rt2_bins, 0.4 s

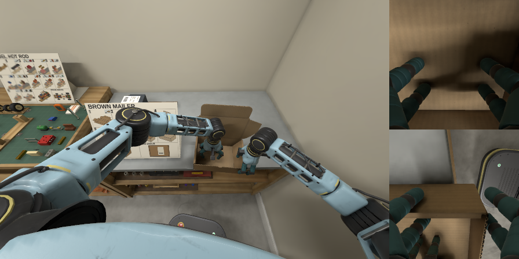R 424 -163 836, 3 3 -100, -100 -9 -3, 70, tips 18 -43 131, 19 43 131, -19 42 131, -19 -39 131. L 467 -4 797, 0 0 -100, -10 99 0, 65, tips 18 38 131, 19 -43 131, -19 -39 131, -19 40 131. Base. Camera 123 15 1432, 61 12 -78, 20 -98 0

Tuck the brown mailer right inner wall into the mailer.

0 128 128 125 125 130 128 96 128 128 128 128 128 128 128 128 128 128 125 128 128 128 128 128 128 128 103 128 128 128 128 131 128 128 129 128 128 127 128 128 128 128
